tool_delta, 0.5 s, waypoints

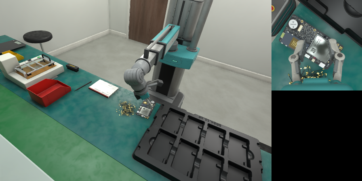R 116 540 555, 48 87 10, 20 0 -98, 37. Camera 1348, 5 64 77, 100 -8 0

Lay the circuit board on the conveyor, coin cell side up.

R482478515524463432500
